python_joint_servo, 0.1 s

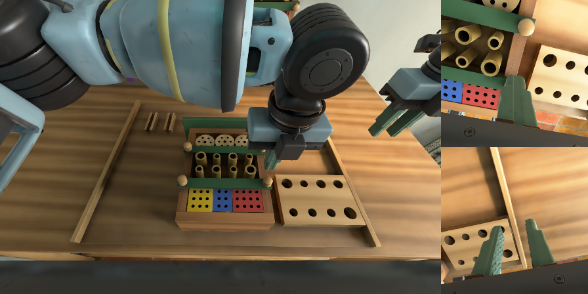R joints 151 65 -111 114 105 -93 47, 446 -341 166, 1 0 -100, -2 -100 0, 28. L joints 131 -2 -89 95 103 -90 97, 381 -97 141, 0 0 -100, -1 -100 0, 0. Torso joints 381. Base. Head 0 53. Camera 197 0 435, 60 0 -80, 0 -100 0
right.servo_j([2.636, 1.142, -1.933, 1.988, 1.836, -1.616, 0.826])
right.gripper.move(0.028)
left.servo_j([2.295, -0.035, -1.551, 1.665, 1.791, -1.565, 1.688])
left.gripper.move(0.000)
torso.move(0.381)
base.move(0.000, 0.000, 0.000)
head.move(0.000, 0.924)

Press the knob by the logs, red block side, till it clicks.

right.servo_j([2.635, 1.143, -1.934, 1.988, 1.835, -1.615, 0.825])
left.servo_j([2.270, -0.041, -1.568, 1.508, 1.767, -1.581, 1.537])
